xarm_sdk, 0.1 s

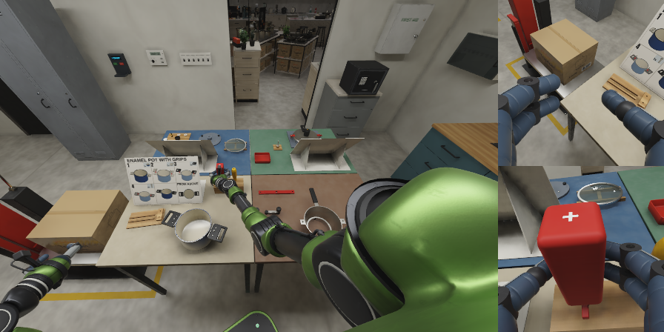R 830 -259 1056, 81 -41 -41, -46 -89 -2, 36, tips 0 -29 146, 12 25 146, -12 25 146. L 568 371 1264, 81 22 -54, 26 -96 0, 40, tips 0 29 145, 12 -28 147, -12 -28 146. Base. Camera 105 -40 1848, 61 -35 -71, -50 -87 0
right.set_servo_cartesian([830.3, -259.4, 1055.8, -177.3, -65.5, -29.6])
right.set_gripper_position(244)
right.move_thumb(0.0, -28.6, 145.7)
right.move_index(11.5, 24.7, 146.1)
right.move_middle(-11.5, 24.9, 145.5)
left.set_servo_cartesian([567.8, 370.9, 1263.5, -179.9, -57.6, 15.1])
left.set_gripper_position(267)
left.move_thumb(0.0, 28.8, 145.4)
left.move_index(11.5, -27.9, 146.7)
left.move_middle(-11.5, -28.0, 146.4)
base.move(0.0, 0.0, 0.0)

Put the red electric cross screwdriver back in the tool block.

right.set_servo_cartesian([830.3, -259.3, 1055.3, -177.6, -65.5, -29.3])
right.set_gripper_position(273)
right.move_thumb(0.0, -31.2, 145.9)
right.move_index(11.5, 27.3, 146.4)
right.move_middle(-11.5, 27.5, 145.8)
left.set_servo_cartesian([567.9, 370.9, 1263.6, -179.8, -57.6, 15.1])
left.set_gripper_position(266)
left.move_thumb(0.0, 28.3, 145.2)
left.move_index(11.5, -27.4, 146.9)
left.move_middle(-11.5, -27.4, 146.3)
base.move(-0.1, -0.1, 0.0)
